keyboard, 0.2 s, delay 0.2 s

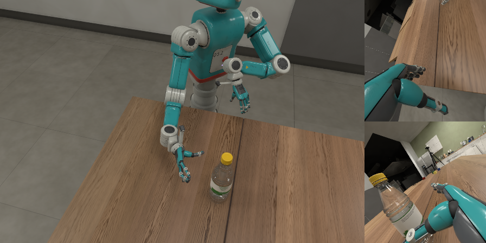R 65 713 488, 91 0 -42, -42 -10 -90, 63, tips 10 -25 70, 14 87 72, 2 88 71, -8 88 68, -21 83 54. L 236 770 817, 0 100 0, -50 0 86, 63, tips 10 8 81, 14 -69 82, 3 -70 83, -8 -70 80, -19 -69 68. Camera 832, 1 73 69, 100 -2 0

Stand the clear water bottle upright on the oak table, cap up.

-
